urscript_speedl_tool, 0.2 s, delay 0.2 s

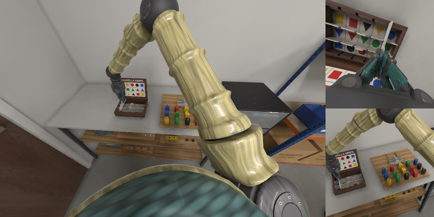R -316 565 651, 0 100 0, -100 0 7, 3. Base. Head -24 46. Camera 661, 0 72 70, 100 0 0

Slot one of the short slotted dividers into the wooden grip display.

speedl(in_tool([0.000, 0.002, 0.053, 0.00, 0.00, 0.00]), a=5)
rq_move(255)
set_base([0.000, 0.000, 0.00])
set_head([0.00, 0.00])
